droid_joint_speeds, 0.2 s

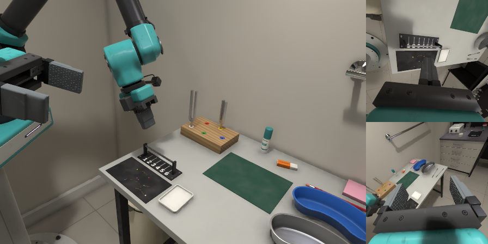R joints -17 10 145 24 -53 149, 495 -224 339, 97 4 -23, 4 -100 0, 94. L joints -11 38 113 116 -17 -57, 556 70 138, 40 -13 -91, 74 -54 40, 0. Camera 700 -537 480, -6 88 -47, 99 10 6

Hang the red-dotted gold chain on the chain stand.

[0.00, 0.00, 0.00, 0.00, 0.00, 0.00, 0.00, -0.36, 0.43, -0.35, 0.17, -0.71, -0.78, 1.00]
